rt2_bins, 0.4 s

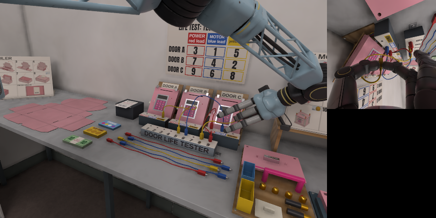R 865 384 134, -27 70 -66, -94 -34 2, 4, tips 0 -16 158, 30 94 176, 0 11 160, -30 94 176. Base. Camera 375 -188 402, 27 90 -34, 96 -27 5

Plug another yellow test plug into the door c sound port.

0 128 128 103 128 128 129 255 128 126 130 128 128 128 128 131 130 128 128 128 128 128 128
